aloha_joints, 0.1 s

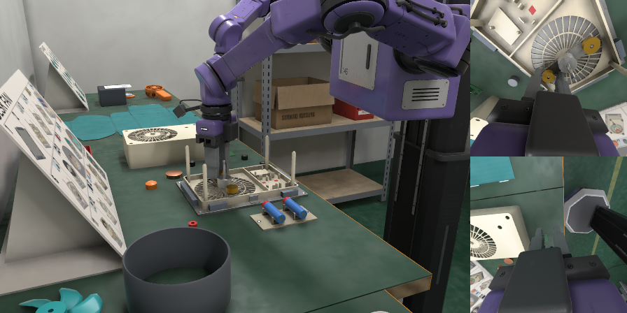R joints 130 51 49 121 82 86 -71, 428 -199 918, 0 0 -100, -97 -26 0, 22. L joints 112 27 53 99 -52 -74 -139, 498 111 837, 0 0 -100, 64 77 0, 31. Torso joints 693. Base. Camera 606 964 1163, -16 -93 -32, -98 17 -1
[1.956, 0.476, 0.926, 1.720, -0.907, -1.285, -2.422, 0.33, 2.265, 0.888, 0.864, 2.110, 1.439, 1.492, -1.243, 0.23, 0.693, 0.000, 0.000, 0.000]

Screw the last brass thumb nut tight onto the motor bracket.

[2.043, 0.407, 0.812, 1.718, -0.829, -1.181, -1.895, 0.33, 2.265, 0.889, 0.864, 2.110, 1.439, 1.492, -1.243, 0.23, 0.693, 0.000, 0.000, 0.000]
